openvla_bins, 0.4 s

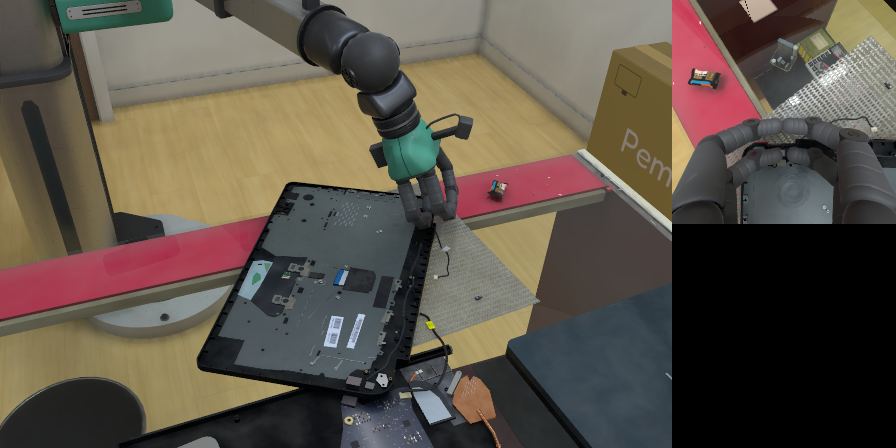R 150 -13 959, 44 77 47, -22 60 -77, 0, tips 18 -8 130, 18 6 130, -18 11 132, -18 -10 131. Camera 602, 0 -79 -62

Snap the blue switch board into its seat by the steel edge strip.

127 127 126 128 132 123 23 128 124 128 128 134 128 128 134 129 128 123 129
